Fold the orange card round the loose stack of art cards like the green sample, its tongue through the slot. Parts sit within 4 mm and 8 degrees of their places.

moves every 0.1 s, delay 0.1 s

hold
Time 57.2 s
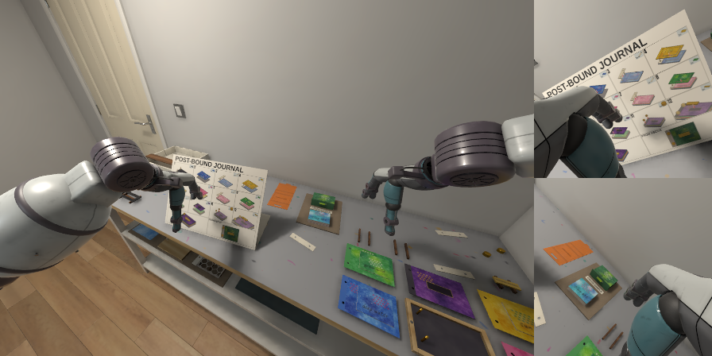C533 R579587344500600500510500600119t521486652i530630654m506630655e643477241 L436598357500600499490499400119t521513652i530370654m506370654e349594271 E505533

E500508
E499526
E499542
E499543
hold
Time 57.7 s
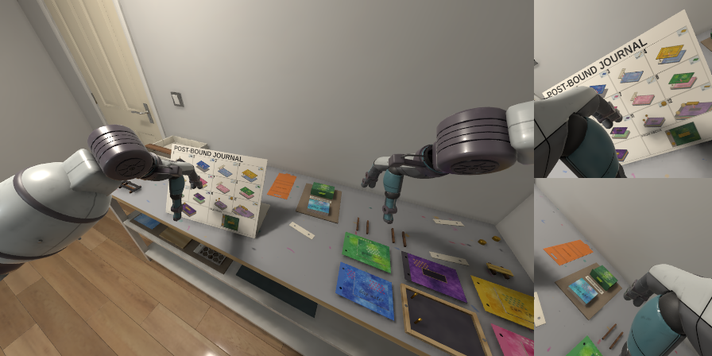C537 R579586345501600500509500600119t521486652i530630654m506630655e643475242 L436596358500600499491499400119t521513652i530370654m506370654e349592271 E505537

hold
hold
hold
hold
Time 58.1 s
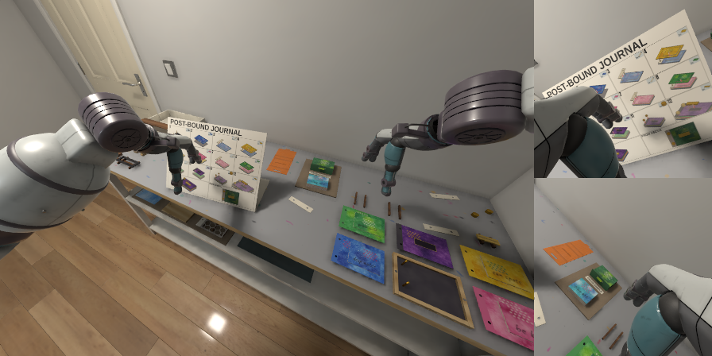C543 R579583346501600500509500600119t521486652i530630654m506630655e643473244 L436594358500600499491499400119t521513652i530370654m506370654e349590272 E505543

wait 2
Lm500501500
Li498500500m500515501
Li495500500m500553484
Li493500499m502569455
Li494500499m503550447
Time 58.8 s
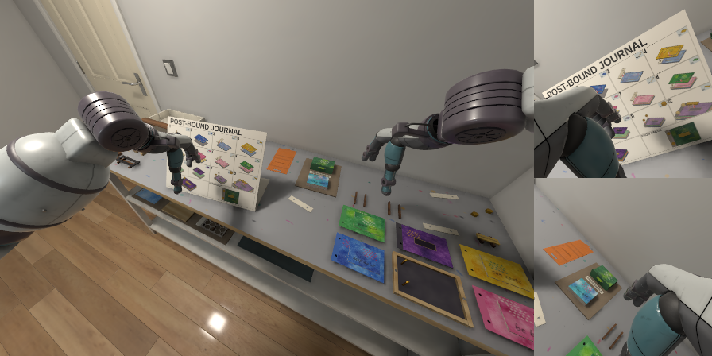C543 R579583346501600500509500600119t521486652i530630654m506630655e643473244 L436594358500600499491499400102t521514652i526371653m506411646e349590272 E505543

Lm502520463
Lm501505485
Lm500502492
Lm500500494
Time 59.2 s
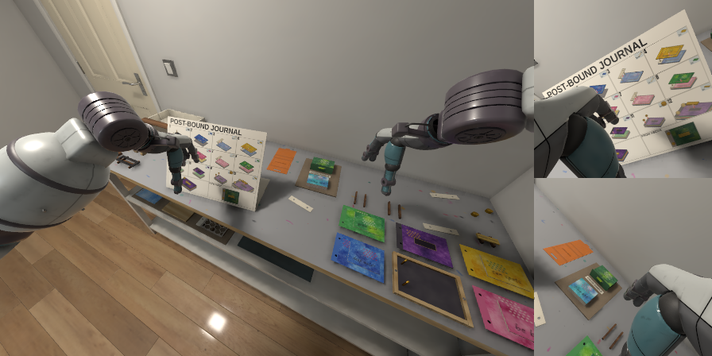C543 R579583346501600500509500600119t521486652i530630654m506630655e643473244 L436594358500600499491499400085t521514652i522371653m508446597e349590272 E505543

hold
hold
Ri499500500m500492500
Ri496500500m500468494
Ri493500499m501439471
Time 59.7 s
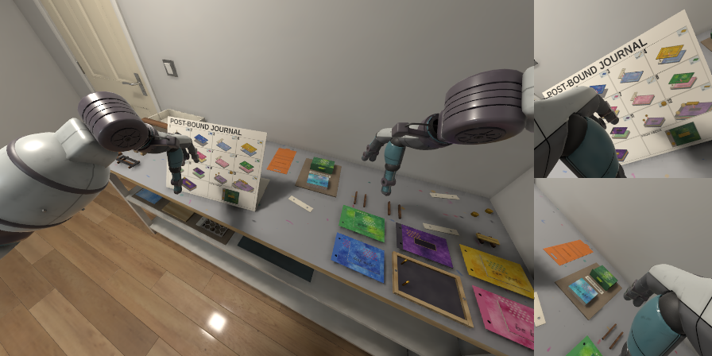C543 R579583346501600500509500600119t521486652i530630654m506628655e643473244 L436594358500600499491499400085t521514652i522371653m508446593e349590272 E505543

Ri493500499m502438446
Rm502464454
hold
Rm501497491
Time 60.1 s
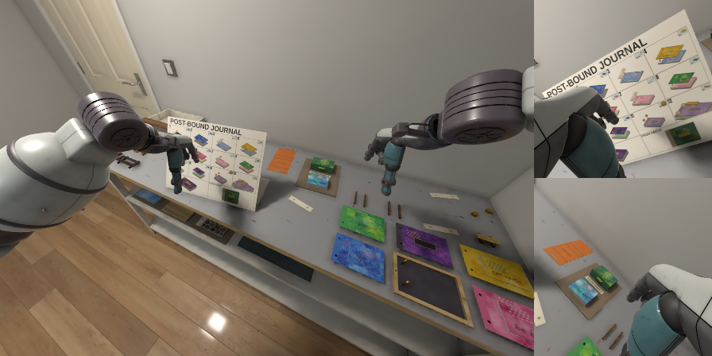C543 R579583346501600500509500600086t521486652i522629653m508557605e643473244 L436594358500600499491499400085t521514652i522371653m508446593e349590272 E505543

Rm501499493
hold
hold
L499478504499506500500
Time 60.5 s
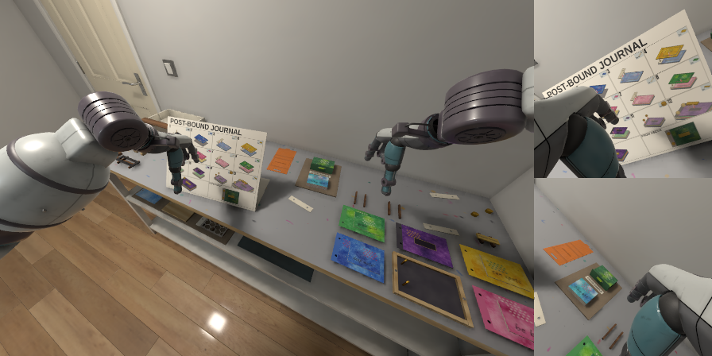C543 R579583346501600500509500600085t521486652i521629653m509554594e643473244 L436594358500600499491499400085t521514652i522371653m508446593e349590272 E505543

L499457508497512501500
L499446511497516501500
L499450511496516500500
L498455513496517500500
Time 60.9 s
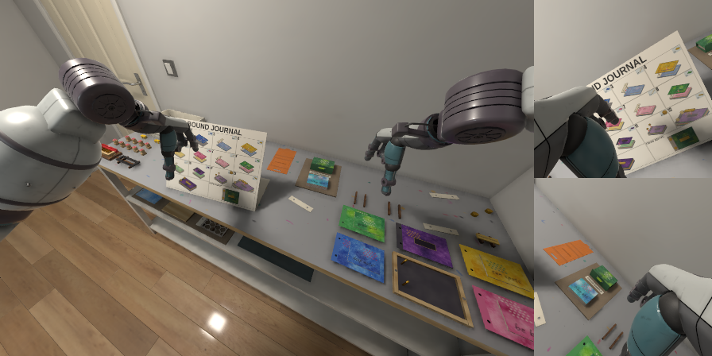C543 R579583346501600500509500600085t521486652i521629653m509554593e643473244 L435578362498600496474496404085t521514652i522371653m508446593e352583283 E505543

L497461515496517500500
L498469519496518501500e512482526
L497476523496518501500e507475521
L496482528497518500500e509478521
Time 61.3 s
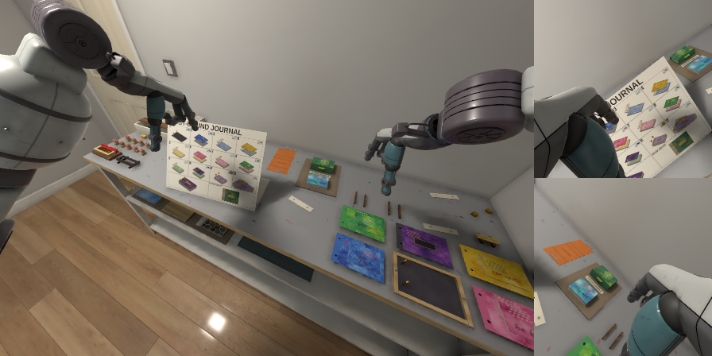C543 R579583346501600500509500600085t521486652i521629653m509554593e643473244 L434564367497600491453491412085t521514652i522371653m508446593e356577291 E505543

L495487531497517500500
L495493532496517501500
L496496531497517501500e516486521
L497498530497518501500e512479518
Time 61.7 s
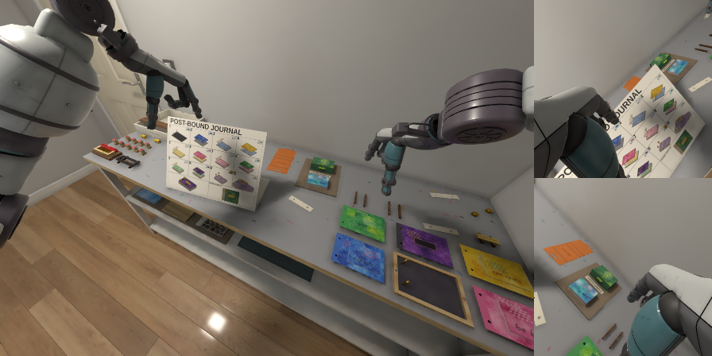C543 R579583346501600500509500600085t521486652i521629653m509554593e643473244 L432558379493599487433486428085t521514652i522371653m508446593e362570301 E505543

L496497527497516500500
L497497517498510500500
hold
L500500500
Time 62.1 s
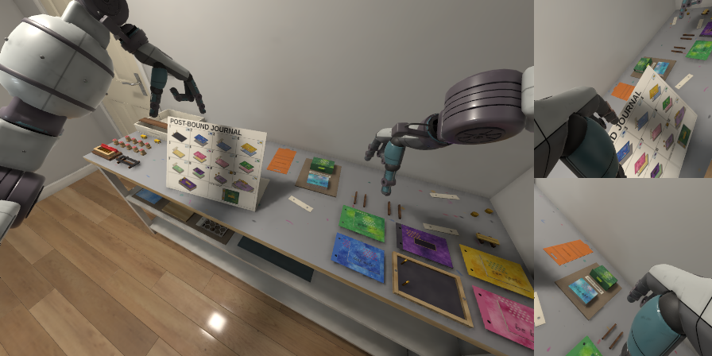C543 R579583346501600500509500600085t521486652i521629653m509554593e643473244 L431557390490598484419483445085t521514652i522371653m508446593e368564308 E505543

hold
hold
hold
hold
